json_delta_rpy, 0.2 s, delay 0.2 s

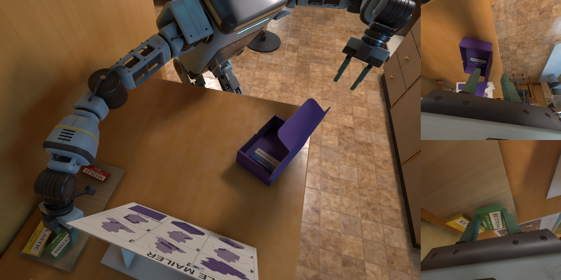R 347 -906 793, 16 -38 -91, 92 39 0, 48. L 576 11 1031, 7 -46 -88, 99 12 1, 45. Base. Camera 752 -691 1544, -44 37 -82, 64 77 1

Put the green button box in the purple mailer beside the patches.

{"right": {"position": {"x": -16.0, "y": 25.0, "z": 21.1}, "grip": 0.35}}
